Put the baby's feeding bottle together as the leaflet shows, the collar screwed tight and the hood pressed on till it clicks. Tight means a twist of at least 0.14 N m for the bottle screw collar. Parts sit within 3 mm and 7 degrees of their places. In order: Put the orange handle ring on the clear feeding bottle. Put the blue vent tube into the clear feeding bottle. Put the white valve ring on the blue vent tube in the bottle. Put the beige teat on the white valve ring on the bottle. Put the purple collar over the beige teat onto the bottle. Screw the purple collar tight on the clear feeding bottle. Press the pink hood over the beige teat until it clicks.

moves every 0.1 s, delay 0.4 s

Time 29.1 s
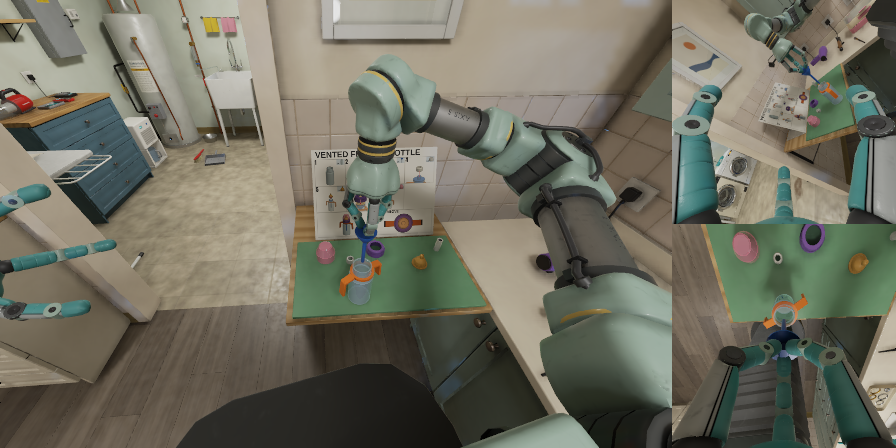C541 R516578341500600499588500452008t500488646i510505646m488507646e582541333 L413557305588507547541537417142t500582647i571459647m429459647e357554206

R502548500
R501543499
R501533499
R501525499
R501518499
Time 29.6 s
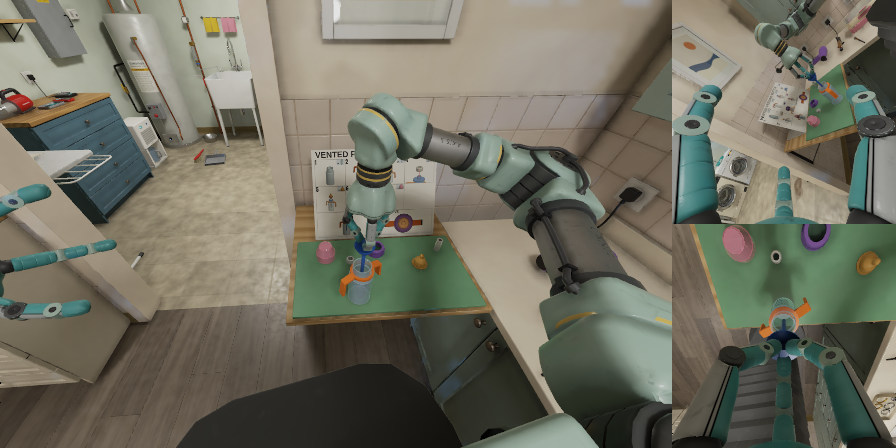C541 R516591342500600500588500452008t500488646i509505646m488507646e583549333 L413557305588507547541537417142t500582647i571459647m429459647e357554206

R502514499i488492493
R502509499
hold
hold
hold
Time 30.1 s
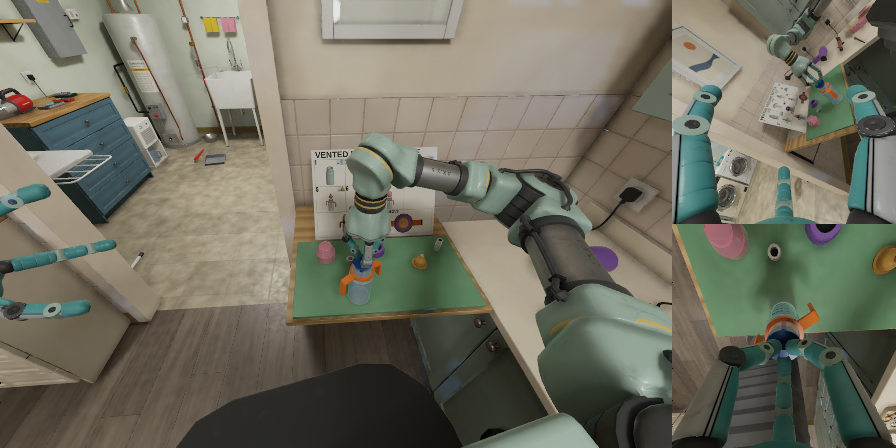C541 R516603342500600500588500452008t500488646i509505646m488507646e584558333 L413557305588507547541537417142t500582647i571459647m429459647e357554206

hold
R501499499500501500500t500505498i494496497m506496497
Rt500499500i499500500m501500500
Rt500498500i501501500m499501500
R501497500t500497500i502501500m498501500
R501486503501501501500t500497499i503502499m497502499
R500476509502502502500t500493500i509505500m493504500e497489502
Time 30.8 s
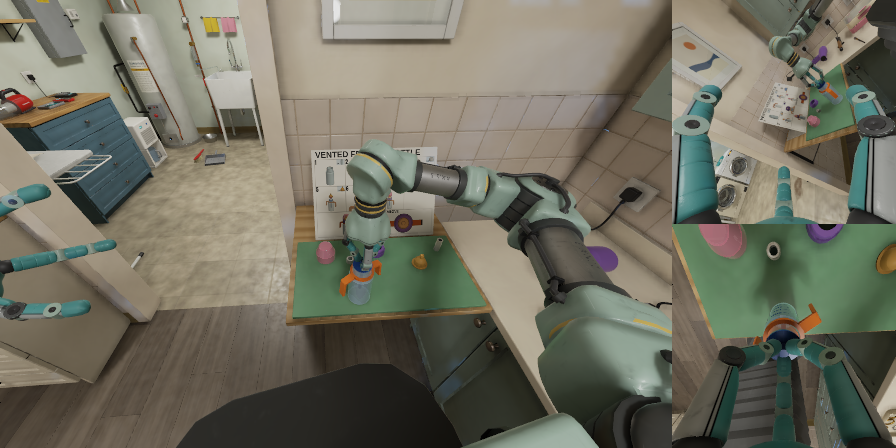C541 R516605342500600500587500451009t500488646i510505647m488507646e585560332 L413557305588507547541537417142t500582647i571459647m429459647e357554206

R499478523505507505500t500489500i512507500m489506500e501494500
R498490536507512507500m493504500e502505499
R497504545509517510500t500494500m496502500
R498513548510519510500
R498521544511519511500
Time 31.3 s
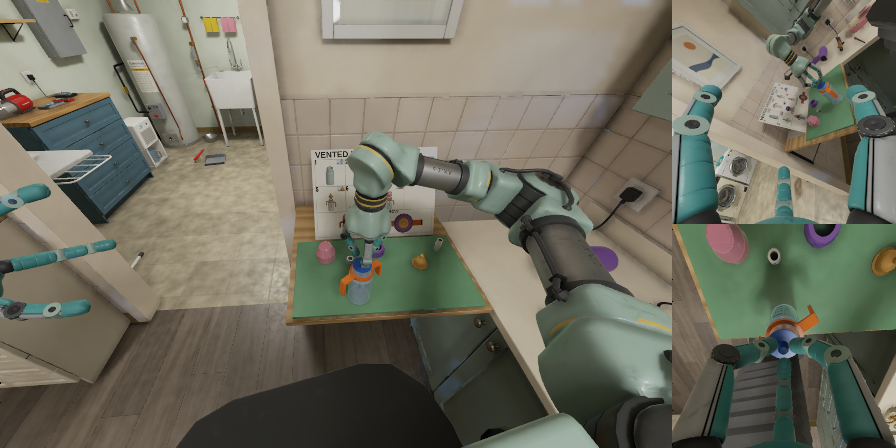C541 R516601343499600501586502450022t500481646i516509646m483510646e585558333 L413556305588507547541537417142t500582647i571459647m429459647e357553206

R498525537512519511500
R499533526512519511500
R500539516511518511500e512536487
R501541507510516510500
R501537502509513508500
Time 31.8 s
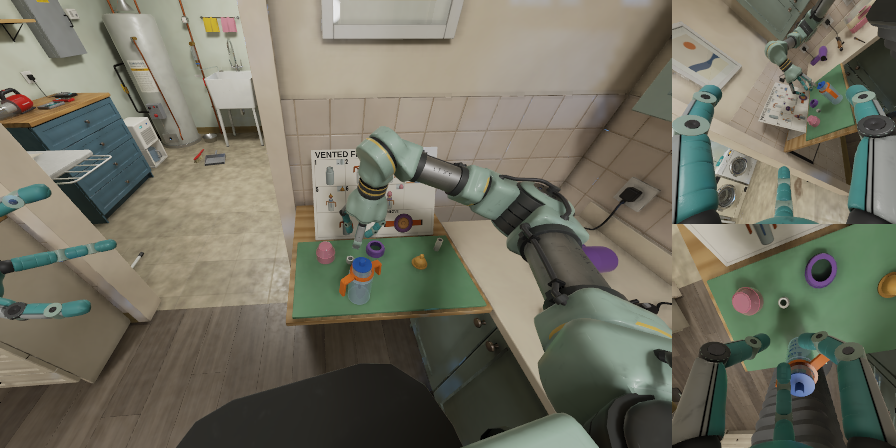C541 R514604361488598515572519433037t500473646i524513647m477513646e586563332 L413557305588507547541537417142t500582647i571459647m429459647e357554206

R501529499506510506500
R501520499504507504500e505515493
R501511499502504503500e503507496
hold
R501501499501501501500
